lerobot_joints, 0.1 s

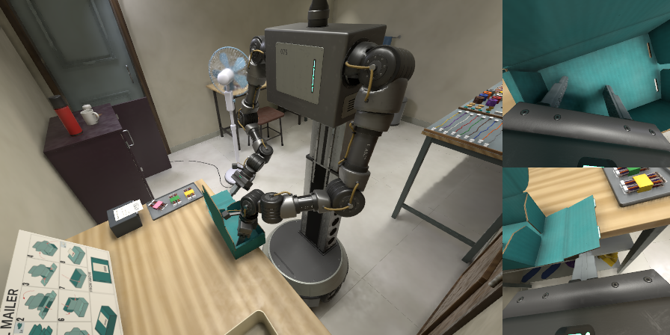R joints 4 28 -84 92 63 -36 32, 373 -185 813, 81 1 -59, 1 -100 0, 0. L joints 14 8 -37 83 -35 -65 37, 463 52 817, 28 -20 -94, -58 -81 0, 66. Torso joints 929. Base. Camera 690 583 1584, -41 -69 -60, -83 56 -8
{"right_j1.pos": 4.2, "right_j2.pos": 27.5, "right_j3.pos": -84.0, "right_j4.pos": 92.4, "right_j5.pos": 63.3, "right_j6.pos": -35.8, "right_j7.pos": 32.0, "right_grip.pos": 0, "left_j1.pos": 14.0, "left_j2.pos": 8.1, "left_j3.pos": -37.5, "left_j4.pos": 83.4, "left_j5.pos": -34.7, "left_j6.pos": -64.9, "left_j7.pos": 37.5, "left_grip.pos": 60, "t1.pos": 928.7, "forward.pos": 0.0, "left.pos": 0.0, "turn_left.pos": 0.0}

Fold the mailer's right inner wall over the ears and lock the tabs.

{"right_j1.pos": 4.2, "right_j2.pos": 27.6, "right_j3.pos": -83.2, "right_j4.pos": 99.3, "right_j5.pos": 67.4, "right_j6.pos": -38.8, "right_j7.pos": 24.1, "right_grip.pos": 0, "left_j1.pos": 14.2, "left_j2.pos": 8.2, "left_j3.pos": -37.9, "left_j4.pos": 82.3, "left_j5.pos": -34.2, "left_j6.pos": -64.1, "left_j7.pos": 37.2, "left_grip.pos": 60, "t1.pos": 928.2, "forward.pos": 0.0, "left.pos": 0.0, "turn_left.pos": 0.0}
